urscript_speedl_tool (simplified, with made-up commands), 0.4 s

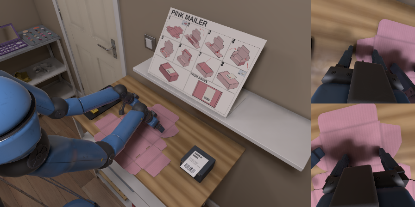R -5 939 797, 32 88 34, 72 0 -69, 94. L -101 938 933, 39 86 32, 72 -7 -69, 60. Base. Camera 1808, 0 70 72, 100 0 0

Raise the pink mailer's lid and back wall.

right: speedl(in_tool([0.025, -0.005, -0.023, 0.00, 0.05, -0.01]), a=5)
right: rq_move(0)
left: speedl(in_tool([0.002, -0.001, -0.004, 0.00, 0.00, 0.00]), a=5)
left: rq_move(92)
set_base([0.000, 0.000, 0.000])
